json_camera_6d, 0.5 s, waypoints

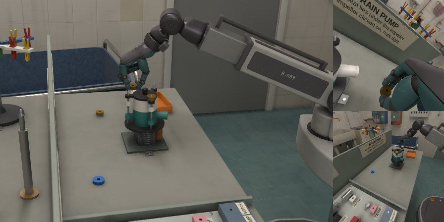R -105 -80 1442, -3 91 41, -100 -5 2, 18, tips 15 29 122, 24 61 122, 6 62 123, -8 28 64, -17 31 57. Base. Camera 667, 4 -91 -42
{"arm": {"position": [-0.105, -0.080, 1.442], "rotation": [-0.042, 0.412, -0.910, -0.999, -0.049, 0.024], "gripper": 0.018, "thumb": [0.015, 0.029, 0.122], "index": [0.024, 0.061, 0.122], "middle": [0.006, 0.062, 0.123], "ring": [-0.008, 0.028, 0.064], "little": [-0.017, 0.031, 0.057]}, "base": [0.000, 0.000, 0.000]}

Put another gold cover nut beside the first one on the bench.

{"arm": {"position": [-0.158, -0.033, 1.537], "rotation": [-0.084, 0.409, -0.909, -0.996, -0.069, 0.060], "gripper": 0.002, "thumb": [0.016, 0.041, 0.118], "index": [0.023, 0.056, 0.122], "middle": [0.006, 0.056, 0.121], "ring": [-0.008, 0.028, 0.064], "little": [-0.016, 0.031, 0.057]}, "base": [0.000, 0.000, 0.000]}
